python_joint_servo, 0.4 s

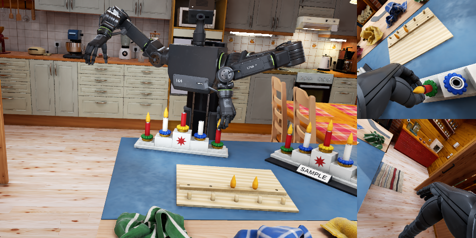R joints -14 128 26 114 101 -53 45, 493 -283 337, 0 0 -100, 100 0 0, 81, tips 13 -10 103, 18 89 104, 3 90 105, -11 90 102, -24 88 86. L joints 127 63 -137 132 79 -74 108, 392 254 128, -29 -25 -93, -69 -62 38, 13, tips 13 -26 104, 19 -52 105, 5 -52 104, -8 -34 51, -17 -33 46. Torso joints 709. Base. Camera 1595 601 480, -88 -39 -26, -42 90 7
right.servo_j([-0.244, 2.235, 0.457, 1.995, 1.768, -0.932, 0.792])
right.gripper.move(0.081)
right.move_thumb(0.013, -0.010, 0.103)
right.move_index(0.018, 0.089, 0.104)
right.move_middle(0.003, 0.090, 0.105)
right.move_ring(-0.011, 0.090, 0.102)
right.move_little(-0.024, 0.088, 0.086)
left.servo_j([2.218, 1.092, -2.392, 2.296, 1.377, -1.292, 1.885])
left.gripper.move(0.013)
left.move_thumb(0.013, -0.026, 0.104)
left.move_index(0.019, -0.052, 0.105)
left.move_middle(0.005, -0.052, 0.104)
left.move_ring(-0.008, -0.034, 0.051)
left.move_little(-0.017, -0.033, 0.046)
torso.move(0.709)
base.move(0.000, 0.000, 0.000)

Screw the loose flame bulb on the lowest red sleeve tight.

right.servo_j([-0.247, 2.236, 0.456, 1.993, 1.767, -0.930, 0.792])
left.servo_j([2.067, 1.216, -2.213, 2.238, 1.439, -1.114, 0.617])
left.gripper.move(0.000)
left.move_thumb(0.014, -0.038, 0.100)
left.move_index(0.019, -0.048, 0.104)
left.move_middle(0.005, -0.048, 0.103)
left.move_ring(-0.008, -0.035, 0.048)
left.move_little(-0.018, -0.034, 0.044)
